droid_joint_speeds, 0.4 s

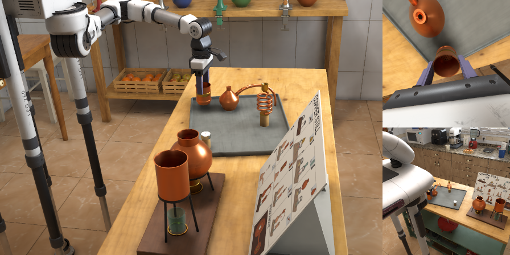R joints -98 93 96 117 90 84 -19, 575 277 910, -1 0 -100, -1 -100 0, 57. Torso joints 682. Base. Camera 1115 -1192 1592, -33 81 -48, 94 34 -6

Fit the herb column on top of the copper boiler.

[0.28, 0.19, -0.30, 0.19, -0.30, 0.15, -0.48, 0.58, -0.005, 0.000, 0.000, 0.000]
